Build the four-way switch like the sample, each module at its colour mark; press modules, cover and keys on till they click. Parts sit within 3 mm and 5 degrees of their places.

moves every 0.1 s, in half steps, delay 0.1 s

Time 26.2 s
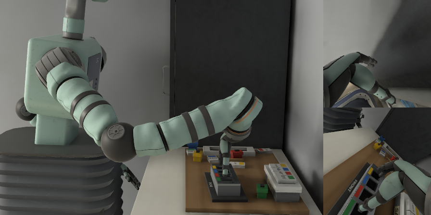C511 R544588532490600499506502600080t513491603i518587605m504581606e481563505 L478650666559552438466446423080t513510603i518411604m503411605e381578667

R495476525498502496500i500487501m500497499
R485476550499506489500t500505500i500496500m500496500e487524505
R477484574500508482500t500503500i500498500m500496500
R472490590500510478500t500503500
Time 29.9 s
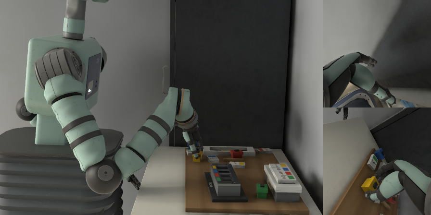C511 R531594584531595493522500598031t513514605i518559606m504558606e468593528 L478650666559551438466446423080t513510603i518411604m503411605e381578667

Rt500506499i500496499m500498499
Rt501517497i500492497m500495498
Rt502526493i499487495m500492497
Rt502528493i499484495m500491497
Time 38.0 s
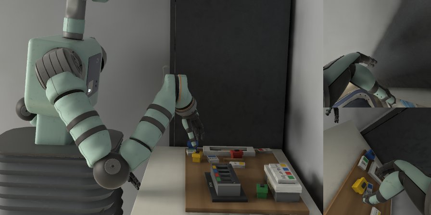C511 R531586583529595492530499595056t513504605i518573606m504574605e472588525 L478650666559551438466446423080t513510603i518411604m503411605e381578667

R499528503497498499500t500504500i500496500m500495500
R498524501497498499500t500504500i500496500m500495500e480516514
R498518501i500496500m500495500e482516513
R498512501t500504500i500495500m500495500
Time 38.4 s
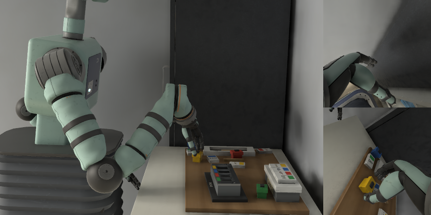C511 R531592583530595491529500596046t513509605i517568606m504567605e468592527 L478650666559551438466446423080t513510603i518411604m503411605e381578667

R498506501t500504500i500495500m500495500
Rt500504500i500494500m500495500
Rt500504500i500494500m500495500
Rt499504500i500494500m500495500
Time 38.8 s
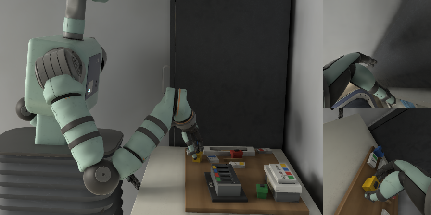C511 R531594583530595491529500596035t513514605i517561606m504560605e466593528 L478650666559551438466446423080t513510603i518411604m503411605e381578667

Rt499505500i500494500m500495500
Rt500502500i500498500m499500500
Rt501511498i500494498m500498499
Rt502521495i500488496m500495498
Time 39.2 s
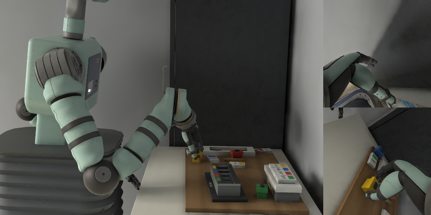C511 R531594583530595491529500596031t513514605i517558606m504558606e466593528 L478650666559551438466446423080t513510603i518411604m503411605e381578667

Rt502526493i500484495m500492497
R498494501
R500482500500502500500t502525492i499482494m500490496
R502470495500506500500m501490497
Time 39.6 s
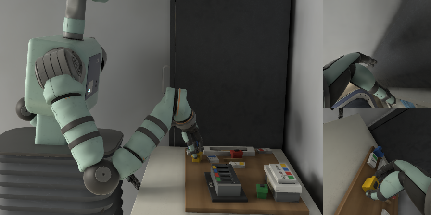C511 R531594583530595491529500596028t513517605i518557605m503558605e467593528 L478650666559551438466446423080t513510603i518411604m503411605e381578667

R509458473499522498500
R516454452499542498500
R519460441500554500500e509484482
R522468433500560500500e504490487
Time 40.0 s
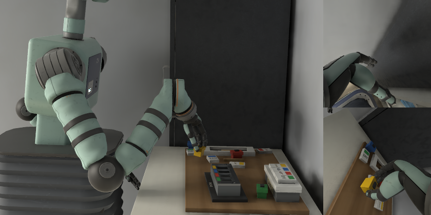C511 R533587577528595486545500589028t513517604i518557605m504557605e470589524 L478650666559551438466446423080t513510603i518411604m503411605e381578667

R523474430500562500500e506490486
R525480429500562500500e507490487
R526484431499562498500e510490493
R526488431497562499500e511492499
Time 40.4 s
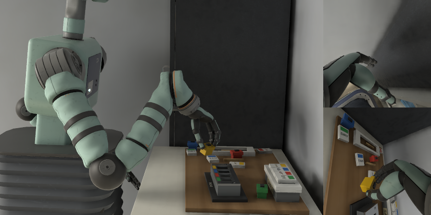C511 R539581560518595475584499555027t513517604i518557605m504556605e472586521 L478650666559551438466446423080t513510603i518411604m503411605e381578667

R523492430497562499500t503525492
R522496433498560501500
R518504446498550501500
R514510461497536499500
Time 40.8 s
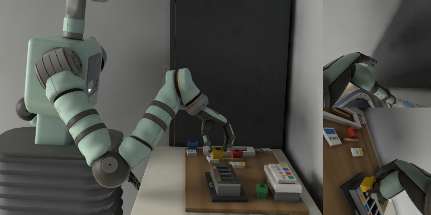C511 R543580546506595469598500518027t513517604i518557605m504556605e474586521 L478650666559551438466446423080t513510603i518411604m503411605e381578667

R506512481497518499500
R500512496
R498506501500500500500
hold
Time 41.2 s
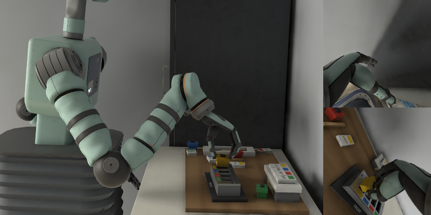C511 R545583541501595468600500501027t513517604i518557605m504556605e473586522 L478650666559551438466446423080t513510603i518411604m503411605e381578667

R498496501
hold
R498494501t504525493
R498484501
R502474504497500499500
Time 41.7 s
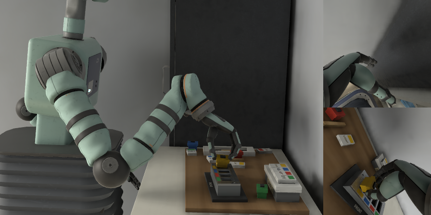C511 R545583540501595468600500501027t514517604i518557605m504556605e473586522 L478650666559551438466446423080t513510603i518411604m503411605e381578667

R521474519489500496500
R543484536482500496500
R561502550476498492500
R570516554473498491500
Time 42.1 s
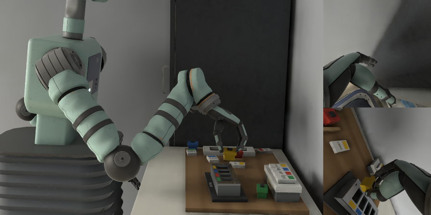C511 R554580547504590457600497501027t514517604i518557605m504555605e482582526 L478650666559551438466446423080t513510603i518411604m503411605e381578667

R563528549475498490500
R549536540479498493500
R531536525487498496500
R513532513494498496500
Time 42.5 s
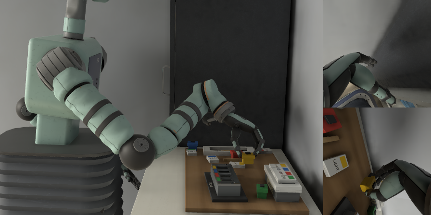C511 R565586554507582444600493503027t514517604i518557605m504555605e489577530 L478650666559551438466446423080t513510603i518411604m503411605e381578667

R504524504
R501514502
R498504501
Rt501526492m500493497
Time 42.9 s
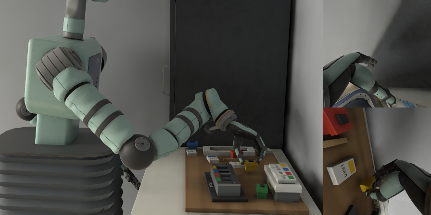C511 R566591555509581442600492504027t514517604i518557605m504555605e489578530 L478650666559551438466446423080t513510603i518411604m503411605e381578667

hold
hold
R499500498501498502500e503494492
R499504498502496504500e503492487
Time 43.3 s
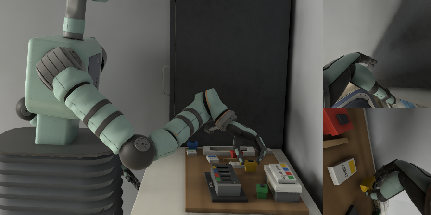C511 R566591555509581443600492504027t513517604i518557605m504556605e489577529 L478650666559551438466446423080t513510603i518411604m503411605e381578667

R500506500502496504500
R499504498
R497504499
R496502502
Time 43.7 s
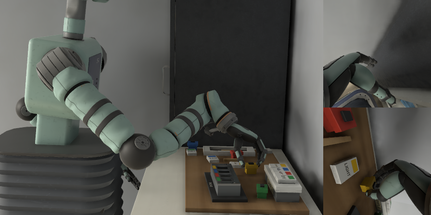C511 R566593555508582443600494506027t513517604i518557605m504556605e489577528 L478650666559551438466446423080t513510603i518411604m503411605e381578667

hold
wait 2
Rt501513498i499491498m500496499
Rt501500500i500499500m500499500
Rt500499500i500501500m500501500
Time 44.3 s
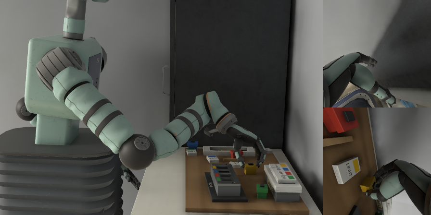C511 R566593555508582443600494506028t513516604i518558606m504556605e489577528 L478650666559551438466446423080t513510603i518411604m503411605e381578667

Rt500499500i500502500m500502500
R498496501t500499500i500502500m500503500
R498492501t500498500i500502500m500504500
R498482501t500494499i500507499m500510500
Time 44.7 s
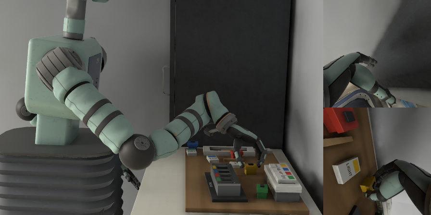C511 R566593555508582443600494506033t513514605i518561606m504558605e489577528 L478650666559551438466446423080t513510603i518411604m503411605e381578667

R497474499t500496500i500507500
R497466499t499498500i500505500
R498464501t499501500
R498476501
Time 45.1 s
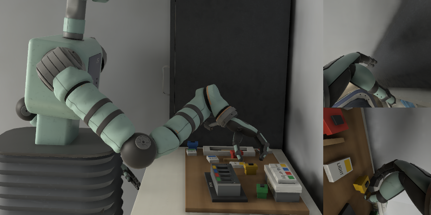C511 R566587555508582444600494506044t513510604i518567606m504567605e490576529 L478650666559551438466446423080t513510603i518411604m503411605e381578667

Rt500501500
hold
hold
R498484501503502501500t500495500i500506499m500506500
R500474500508502503500t500493500i500507499m500507500
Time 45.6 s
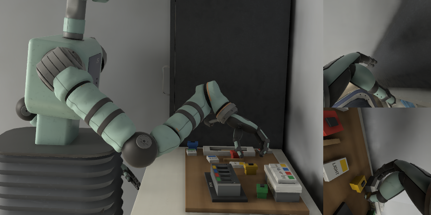C511 R566586555508582443600494506043t513511604i518567606m504567605e490576529 L478650666559551438466446423080t513510603i518411604m503411605e381578667

R499480498518504504500i500506500
R498492496528506506500
R497500495528506506500
R498504496522504504500
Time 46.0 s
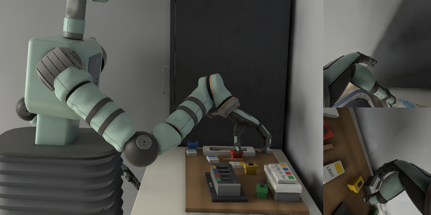C511 R566583555504589455600497502056t512505604i518574605m504574605e491576531 L478650666559551438466446423080t513510603i518411604m503411605e381578667

R499502498513502503500
R498500501507500501500e499496494
R498498501
hold
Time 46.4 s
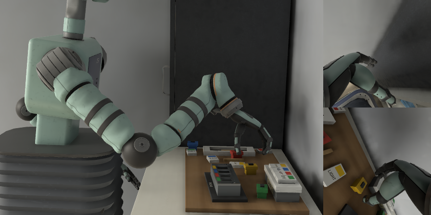C511 R566584555501594465600499500057t513504604i518574605m504574605e490576531 L478650666559551438466446423080t513510603i518411604m503411605e381578667

hold
hold
R498510501t500506500i500495500m500495500
R498524501
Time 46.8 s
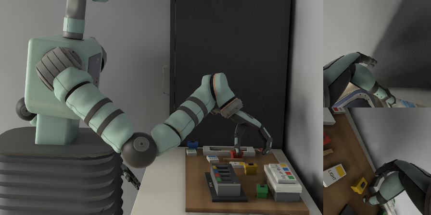C511 R566585555501594466600499500057t513505604i518574605m504574605e490576530 L478650666559551438466446423080t513510603i518411604m503411605e381578667

R498528501500502500500t500506500i500495500m500495500
R496528502t500505500i500495500m500495500
R496524502t500504500i500495500m500495500
R497518499t500504500i500495500m500495500
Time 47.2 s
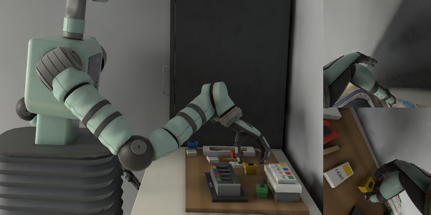C511 R566592555500594466600499499043t513511604i518567605m504567605e488578530 L478650666559551438466446423080t513510603i518411604m503411605e381578667

R498510501t500504500i500495500m500495500
R498506501t500504500i500495500m500496500
Rt500504500i500495500m500496500
Rt500504500i500495500m500496500
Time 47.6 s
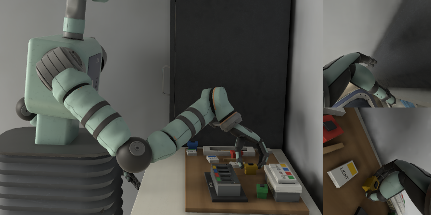C511 R566594555500594466600499499032t513516604i518561605m504561605e487579529 L478650666559551438466446423080t513510603i518411604m503411605e381578667

Rt500499500i500499500m500498500
Rt501508499i499495499
Rt501518496i499489497m500496499
Rt502525493i499485496m500493498
Ri500485495
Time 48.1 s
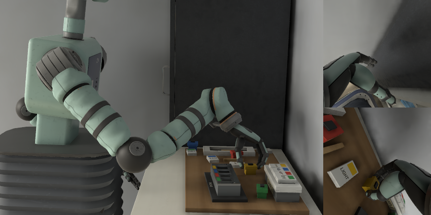C511 R566594555501594466600499499030t513517604i518559605m504560605e487579529 L478650666559551438466446423080t513510603i518411604m503411605e381578667

Rt502524493i500483495m500491497
R498494501
R498484501
R495470498
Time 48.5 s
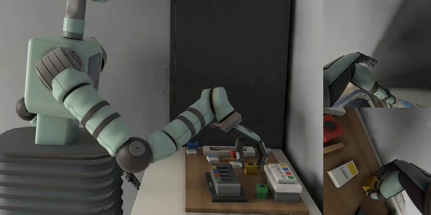C511 R566594555500594466600499499028t512518604i518559605m504560605e487579529 L478650666559551438466446423080t513510603i518411604m503411605e381578667

R481456489
R467448479500498500500
R446450464e478508475
R430458455497498499500
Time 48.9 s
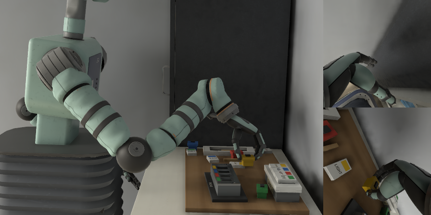C511 R562586553501594466600499500028t512518604i519558605m504560605e486579529 L478650666559551438466446423080t513510603i518411604m503411605e381578667

R430472455
R436486458497500499500
R453500470
R469512482
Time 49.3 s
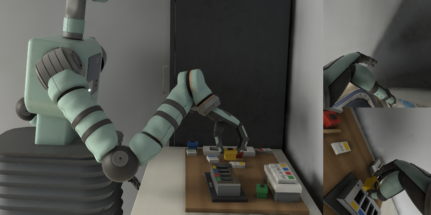C511 R548580543503594465600497502028t512518604i519558605m504560605e478583522 L478650666559551438466446423080t513510603i518411604m503411605e381578667

R485514492
R495510498
R498504501
hold
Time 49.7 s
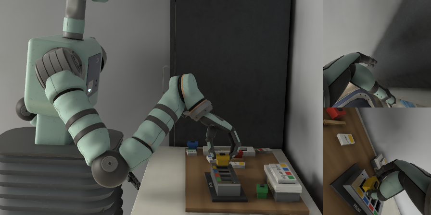C511 R544583541503594465600498501028t512518604i519558605m504560605e473585519 L478650666559551438466446423080t513510603i518411604m503411605e381578667

hold
R500500500
R500502500502502499500
R498504501
